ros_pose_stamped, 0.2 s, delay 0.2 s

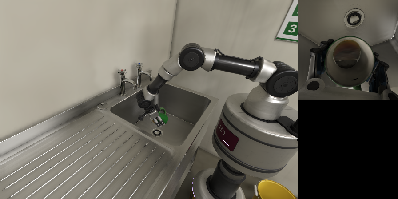R 415 -301 190, -48 -31 -82, 17 -95 26, 75. Camera 651 461 840, -18 -83 -53, -98 17 6
pose: {position: {x: 0.4152, y: -0.3014, z: 0.1896}, orientation: {x: 0.953, y: 0.051, z: -0.258, w: 0.148}}
gripper: {position: 0.0753}

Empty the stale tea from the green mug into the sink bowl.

pose: {position: {x: 0.3730, y: -0.3220, z: 0.2403}, orientation: {x: 0.888, y: 0.105, z: -0.401, w: 0.197}}
gripper: {position: 0.0656}
